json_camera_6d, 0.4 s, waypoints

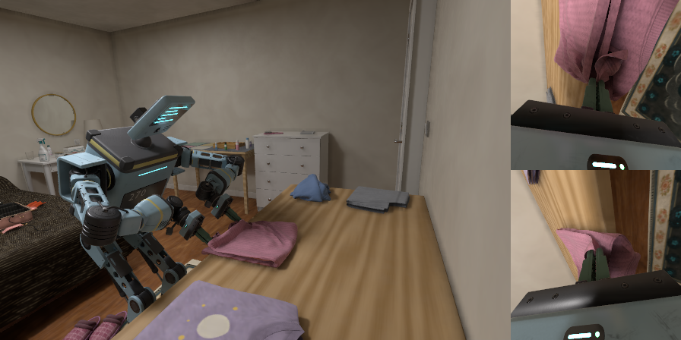R -175 276 1084, 76 61 -20, -49 75 44, 4. L -79 225 1272, 76 61 -21, -48 75 44, 3. Base. Camera 1333, -4 -97 -24
{"right": {"position": [-0.175, 0.276, 1.084], "rotation": [-0.423, 0.237, -0.875, -0.490, 0.752, 0.441], "gripper": 0.004}, "left": {"position": [-0.079, 0.225, 1.272], "rotation": [-0.433, 0.235, -0.870, -0.484, 0.754, 0.444], "gripper": 0.003}, "base": [0.000, 0.000, 0.000]}

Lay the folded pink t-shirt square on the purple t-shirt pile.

{"right": {"position": [-0.201, 0.276, 1.097], "rotation": [-0.427, 0.233, -0.874, -0.425, 0.801, 0.422], "gripper": 0.000}, "left": {"position": [-0.103, 0.223, 1.289], "rotation": [-0.435, 0.234, -0.870, -0.414, 0.805, 0.424], "gripper": 0.000}, "base": [0.001, 0.000, 0.000]}
